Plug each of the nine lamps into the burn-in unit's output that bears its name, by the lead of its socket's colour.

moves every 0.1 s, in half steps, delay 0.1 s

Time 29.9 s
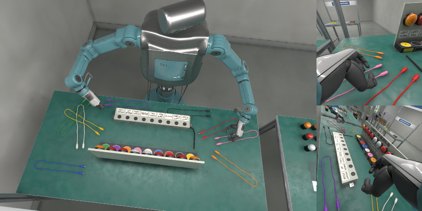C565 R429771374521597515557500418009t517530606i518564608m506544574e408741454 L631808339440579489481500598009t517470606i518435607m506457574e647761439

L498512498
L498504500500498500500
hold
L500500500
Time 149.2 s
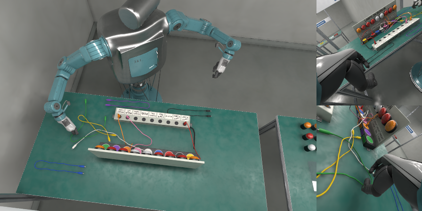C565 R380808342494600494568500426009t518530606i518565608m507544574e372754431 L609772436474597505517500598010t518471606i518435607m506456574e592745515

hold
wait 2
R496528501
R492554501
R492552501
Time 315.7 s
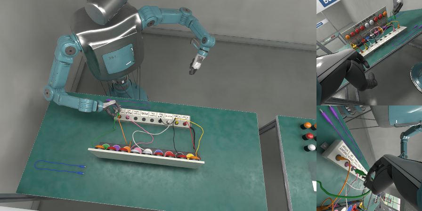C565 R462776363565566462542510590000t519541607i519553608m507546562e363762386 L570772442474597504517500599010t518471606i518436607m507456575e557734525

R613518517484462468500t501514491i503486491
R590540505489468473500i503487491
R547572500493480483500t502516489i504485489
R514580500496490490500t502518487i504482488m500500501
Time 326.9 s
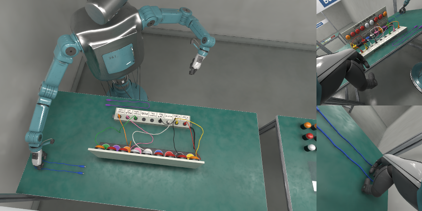C565 R337821294491600500489500401009t517530606i518564607m507543574e352755387 L570772442474597504517500599010t518471606i518436607m507456575e557734525

hold
hold
R501508504i500496501
Rt500501500i500496501
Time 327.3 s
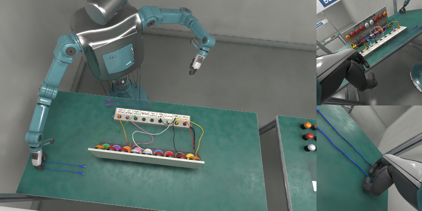C565 R337820294492600500489499401002t517534606i518560607m507543574e352755387 L570772442474597504517500599010t518471606i518436607m507456575e557734525

Rt500501500i500496500
Rt500502500i500496500
Rt500503500i500496500
Ri500496501
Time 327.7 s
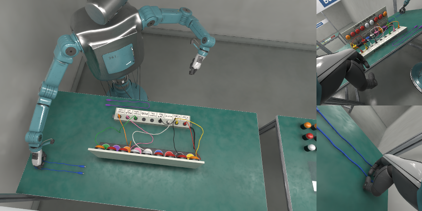C565 R337821294492600500489499401000t517536606i519556607m507543574e352755387 L570772442474597504517500599010t518471606i518436607m507456575e557734525

Rt500503500i500496501
Ri500496501
Rt500503500i500496500
Rt500504500i500496500
Rt500504500i500496500
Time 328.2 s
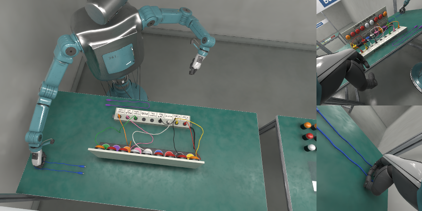C565 R337820294492600500489499401000t517539607i519553608m507543574e352755387 L570772442474597504517500599010t518471606i518436607m507456575e557734525

Rt500500499i500499500
Rt501503498i501497498
Rt501505497i501495497m500500497
Rt501507497i501493497
R500502512m500500497
R500488526m500500497
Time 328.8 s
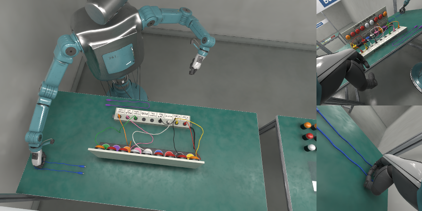C565 R337820294492600500489499401000t517540607i519553608m507544571e351756388 L570772442474597504517500599010t518471606i518436607m507456575e557734525

R502478550502498500500t501507496m500500497
R510472580500494500500m500500497
R516478607500492500500m500500497
R521486620500492500500m500500497
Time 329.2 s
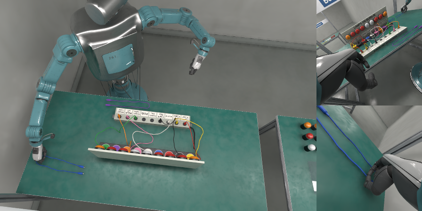C565 R339816307491600500492500400000t517539607i519552608m507544568e341758405 L570772441474597504517500599010t518471606i518436607m507456575e557734525

R523494626502492500500m500500497
R526500627502490500500m500500497
R526502627502488500500m500501498
R527504625500488498500m500501498
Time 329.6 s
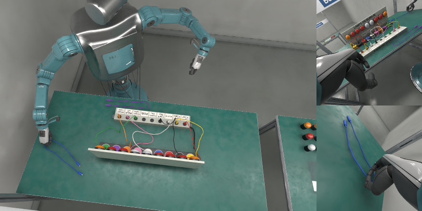C565 R344815333491600500498500400000t517539607i519552608m507544564e336758431 L570772441474597504517500599010t518471606i518436607m507456575e557734525

R529504625500490498500
R529506625502490500500
R529506625502488500500
R531506624502488500500
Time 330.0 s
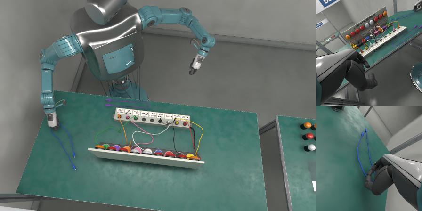C565 R351816362491600499507500400000t517539607i519552608m507545563e339753456 L570772441474597504517500599010t518471606i518436607m507456575e557734525

R531506624500490500500
R531506624500490500500
R528506615502492500500
R527506601502494498500
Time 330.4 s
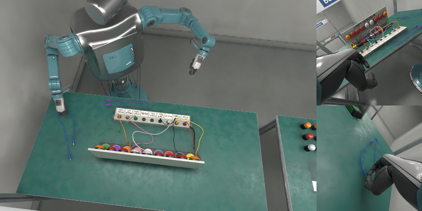C565 R356817385491600498514500401000t517539607i519552608m507545563e346742478 L570772442474597504517500599010t518471606i518436607m507456575e557734525

R522506581500496498500e541456560
R517504562500496500500e551476552
R511502539e549494536
R505502517e525500516
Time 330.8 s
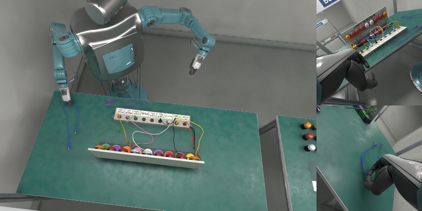C565 R361817400491600498517499401000t517539607i519552608m507545563e356736489 L570772442474597504517500599010t518471606i518436607m507456575e557734525

Re505500503
hold
hold
hold
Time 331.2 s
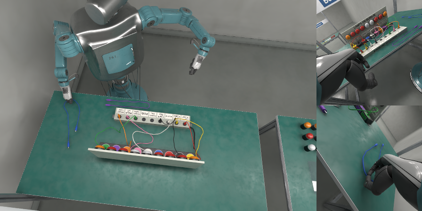C565 R361818402491600498517500401000t517539607i519552608m507545563e356736489 L570772442474597504517500599010t518471606i518436607m507456575e557734525

hold
Rt501504498i501497498m500500501
Rt499491506i498510506m499499505
Rt498476510i497527510m499498508
Rt497473509i496532509m500500506
Rt497479505i498524504m500500506
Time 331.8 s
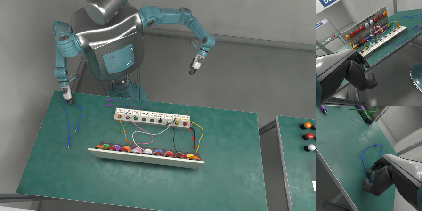C565 R361817401491600498517500401029t515517617i516578618m506543570e356736489 L570772442474597504517500599010t518471606i518436607m507456575e557734525

Rt498487502m500500505
Ri500507501m500500504
hold
Rt501496500i500501500
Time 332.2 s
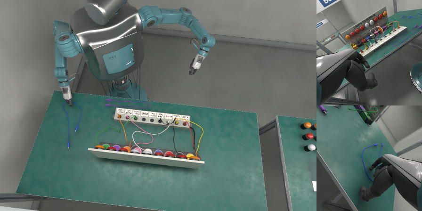C565 R361817401491600498517500401041t514509618i515587619m506543574e356736489 L570772441474597504517500599010t518471606i518436607m507456575e557734525

R498500502t499497500i500499500
R498498502t500498500e504500501
R500496500t501500500e507502503
R502494500e506502501
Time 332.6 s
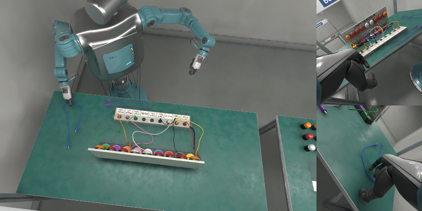C565 R361817402491600498517500401043t514506618i515586619m506544574e357736490 L570772441474597504517500599010t518471606i518436607m507456575e557734525

R500492500t501501500e507500503
R500492500e507500503
R500494500e506502501
R500494500e507500505
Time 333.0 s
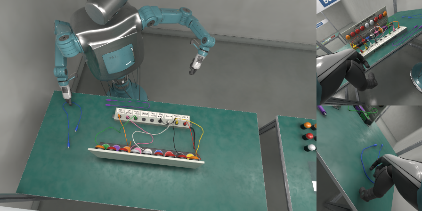C565 R361815402491600498517500401042t515508618i515586619m506544574e358736490 L570772442474597504517500599010t518471606i518436607m507456575e557734525

R500494500
R500494498
R499496496
R501492492
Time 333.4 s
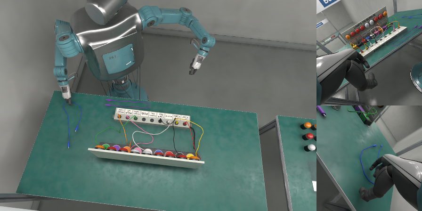C565 R361814401491600499517500401042t515508618i515586619m506544574e358736490 L570772442474597504517500599010t518471606i518436607m507456575e557734525

R504486487e487498494
R503476483e484498491
R503464483e489496496
R503450483e502500502
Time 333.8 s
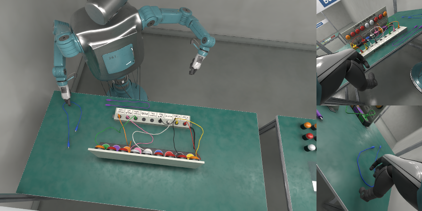C565 R361809398491600498517500401042t515508618i515586619m506544574e356736489 L570772441474597504517500599010t518471606i518436607m507456575e557734525

R500450490e511500506
R499470496
hold
hold
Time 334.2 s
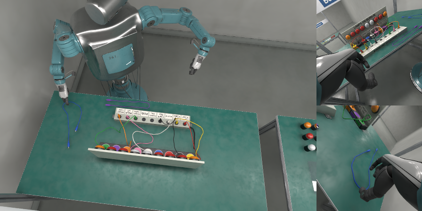C565 R361803397491600498517500401042t515508618i515586619m506544574e358735490 L570772442474597504517500599010t518471606i518436607m507456575e557734525

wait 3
R500500500
hold
R500498498t500502497i500498496
R491490485501500496500t501508489i501492489
R482478469502500487500t502512489i501488490
R471466448504504473500t501511492i501489493e423490450
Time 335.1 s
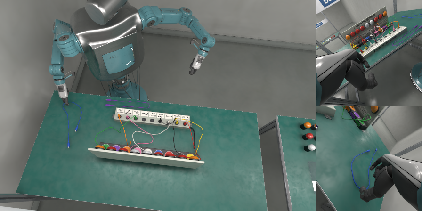C565 R360801395494600499517500401033t515513612i516580612m506544574e352735487 L570772442474597504517500599010t518471606i518436607m507456575e557734525

R462456431505510461500t501509497i501490498e422502434
R458448420506520452500t501510499i500494499e448536432
R460446420504530451500t501508500i500495500e483568436
R463448425499538456500t501505500e505576444
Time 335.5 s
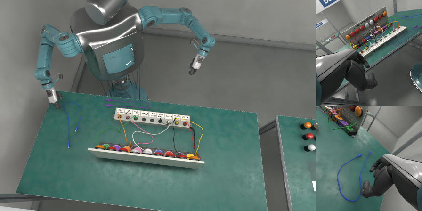C565 R353790378526596501503500400014t517527607i517568608m506544574e341741474 L570772441474597504517500599010t518471606i518436607m507456575e557734526

R464452431495546460500t500495499i501497499m500500499e507556456
R467456439495554468500t499495500i500498500m499500500e505536469
R468460443494560475500t500501500i500498500m499500500e510532476
R471462446493562481500t500503500m500500501e516538477
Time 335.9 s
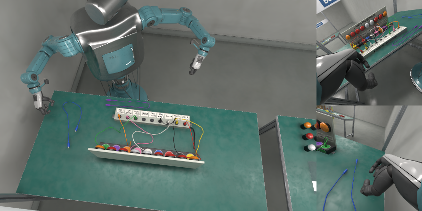C565 R347782366545588487472500404015t517524606i517566607m506543574e342751466 L570772441474597504517500599010t518471606i518436607m507456575e557734526

R473464450491562485500t501504500
R477466451492564489500t500500499i500498499m501500500
R477468451495566493500t501502499i501496499m500500498
R477468451495566495500t500499500i500499500m500500499
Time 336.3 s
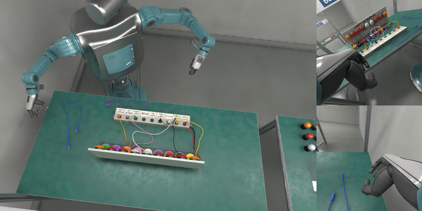C565 R341774354542582462433500426011t517528606i518564607m506543574e347760458 L570772442474597504517500599010t518471606i518436607m507456575e557734526

R476468453495566497500t500502500i500499500
R478470457496560499500t500501501i500502501m500500501
R481472461498552500500
R485478470498540500500
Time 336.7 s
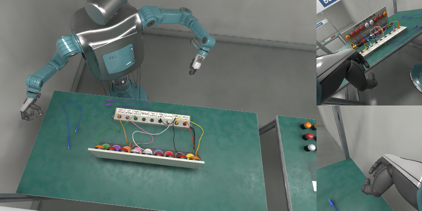C565 R336767344523580444407501462009t517529606i518564608m506543574e350768441 L570772441474597504517500599010t518471606i518436607m507456575e557734526

R488484478500530500500
R492490489500516500500
hold
R500500500
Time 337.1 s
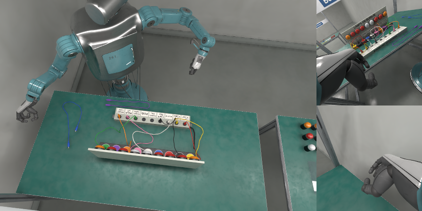C565 R334764340513579441402501480009t518530607i518565608m506543574e350770434 L570772441474597504517500599010t518471606i518436607m507456575e557734526

hold
hold
B501503500
B503513500
B506527500
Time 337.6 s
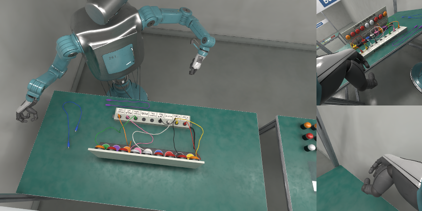C565 R334765340513579441402501479009t518530607i518565608m506543574e352769434 L570772442474597504517500599010t518471606i518436607m507456575e559734526

B510541500
B512551501
B513555501
B513555501
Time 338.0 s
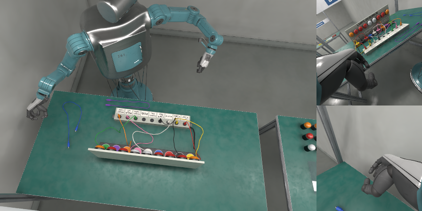C565 R353764346513580441402500479009t518530607i518565608m506543574e372770440 L589772448474597504516500599010t518471606i518436607m507456575e579734533

B511550500
B509540500
B506527500
B503512500
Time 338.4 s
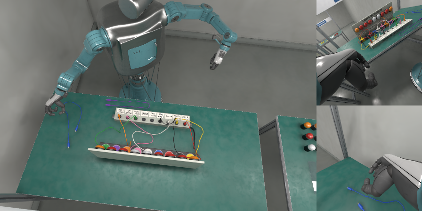C565 R374764352513579441402500479009t518530607i518565608m506543574e390770446 L609772454474596504516500599010t518471606i518436607m507456575e597734538

hold
hold
hold
hold
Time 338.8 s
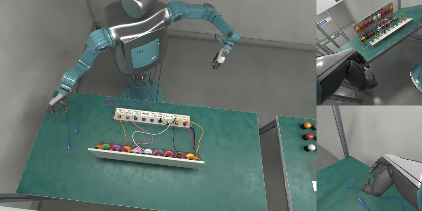C565 R374765352513580441402501479009t518530607i518565608m506543574e390770446 L610772454474597504516500599010t518471606i518436607m507456575e597734538

hold
hold
R496522490
R492548479
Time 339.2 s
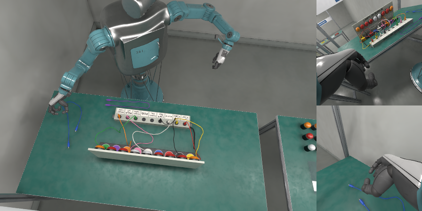C565 R374765352513579441402500479009t518530607i518565608m506543574e391770446 L610772454474597504516500599010t518471606i518436607m507456575e597734538

R488580464
R482602454e522514498
R481618448e521514490
R481624446e523514482
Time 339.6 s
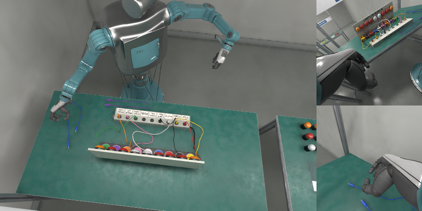C565 R371782344513580441402501479009t518530607i518565608m506543574e395773446 L610772454474597504516500599010t518471606i518436607m507456575e597734538

R484616452e524512474
R489600459e522510472
R493574473
R497548484500500502500
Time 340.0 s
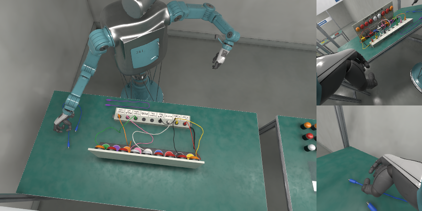C565 R369805335513580441402501479009t518530607i518565608m506543574e399775440 L610772454474597504516500599010t518471606i518436607m507456575e597734538

R499526492
R501514496
R500506498
hold
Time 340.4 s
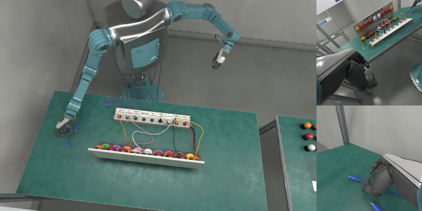C565 R368810333513580441402500479009t518530607i518565608m506543574e401775439 L610772454474597504516500599010t518471606i518436607m507456575e597734538

hold
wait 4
R498500500
hold
hold
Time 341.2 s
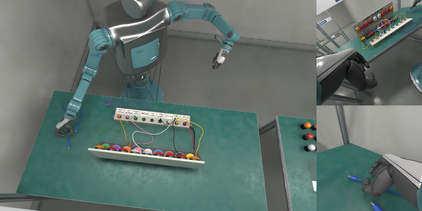C565 R368810333513580441402500479009t518530607i518565608m506543574e401775439 L610772454474597504516500599010t518471606i518436607m507456575e597734538

hold
R502516489500502500500
R505534479
R508540474500502500500
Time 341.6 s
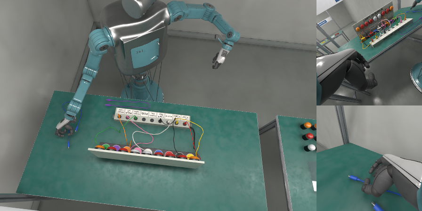C565 R368814331512580441402500480009t518530607i518565608m506543574e402776437 L610772454474597504516500599010t518471606i518436607m507456575e597734538

R506534475500502500500
R505526481
R502520486
R501516492
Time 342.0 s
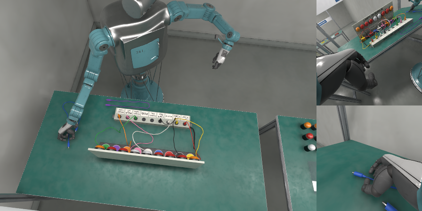C565 R369820327512580441402500480009t518530607i518565608m506543574e405776432 L610772454474597504516500599010t518471606i518436607m507456575e597734538

R501514496
hold
R502510500i499500500
hold
hold
